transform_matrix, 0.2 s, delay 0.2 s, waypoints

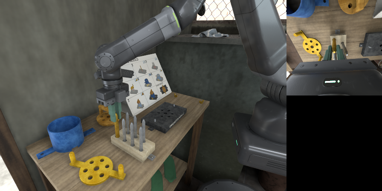R 610 219 122, 0 0 -100, -26 -97 0, 15. Camera 332 614 418, 36 -84 -41, -92 -39 0
matrix: 0.966 -0.259 -0.004 0.610 -0.259 -0.966 0.000 0.219 -0.004 0.001 -1.000 0.122; gripper: 0.015

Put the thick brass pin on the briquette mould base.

matrix: 0.966 -0.259 -0.003 0.610 -0.259 -0.966 0.002 0.219 -0.003 -0.001 -1.000 0.207; gripper: 0.000
